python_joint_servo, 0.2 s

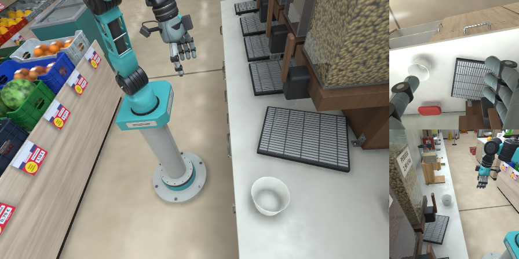R joints 38 9 74 4 88 -124, 352 -267 1303, 12 -10 -99, 15 99 -8, 72, tips 0 -47 122, 19 39 123, 0 39 123, -19 39 123. Camera 467 -782 1629, -17 62 -77, 98 5 -18
arm.servo_j([0.664, 0.153, 1.296, 0.069, 1.535, -2.162])
arm.gripper.move(0.072)
arm.move_thumb(0.000, -0.047, 0.122)
arm.move_index(0.019, 0.039, 0.123)
arm.move_middle(0.000, 0.039, 0.123)
arm.move_ring(-0.019, 0.039, 0.123)

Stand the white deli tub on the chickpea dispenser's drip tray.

arm.servo_j([0.680, 0.211, 1.332, 0.002, 1.368, -2.058])
arm.gripper.move(0.054)
arm.move_thumb(0.000, -0.039, 0.121)
arm.move_index(0.019, 0.027, 0.123)
arm.move_middle(0.000, 0.027, 0.123)
arm.move_ring(-0.019, 0.027, 0.123)
